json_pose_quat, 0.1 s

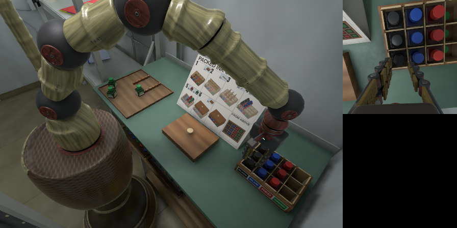R 634 -324 116, 3 1 -100, 26 -96 0, 38. Base. Camera 231 -543 715, 23 66 -72, 94 -35 -2
{"arm": {"position": [0.634, -0.324, 0.116], "rotation": [0.001, -0.991, -0.133, -0.016], "gripper": 0.038}, "base": [0.000, 0.000, 0.000]}

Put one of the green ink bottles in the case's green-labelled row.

{"arm": {"position": [0.611, -0.272, 0.114], "rotation": [0.007, -0.991, -0.135, -0.022]}}
